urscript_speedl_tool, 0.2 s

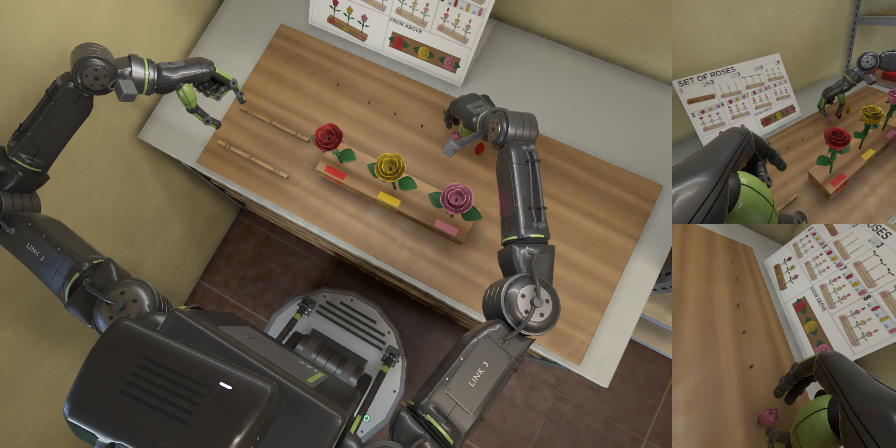R 135 954 409, -7 100 -3, -34 0 94, 30, tips 15 24 124, 24 69 125, 6 70 125, -10 40 66, -21 39 60. L -305 749 389, 40 85 -35, -73 7 -68, 31, tips 15 -15 125, 15 -79 126, 6 -44 74, -10 -40 66, -22 -39 59. Base. Camera 1017, -13 97 22, 99 14 0

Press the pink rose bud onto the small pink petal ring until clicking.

speedl(in_tool([-0.005, 0.004, 0.057, 0.00, 0.00, 0.00]), a=5) # right
rq_move(175) # right
set_thumb([0.000, 0.000, 0.000]) # right
set_index([0.000, 0.000, 0.000]) # right
set_middle([0.000, 0.000, 0.000]) # right
set_ring([0.000, 0.000, 0.000]) # right
set_little([0.000, 0.000, 0.000]) # right
speedl(in_tool([0.000, 0.000, 0.000, 0.00, 0.00, 0.00]), a=5) # left
rq_move(173) # left
set_thumb([0.000, 0.000, 0.000]) # left
set_index([0.000, 0.000, 0.000]) # left
set_middle([0.000, 0.000, 0.000]) # left
set_ring([0.000, 0.000, 0.000]) # left
set_little([0.000, 0.000, 0.000]) # left
set_base([0.000, 0.000, 0.00])
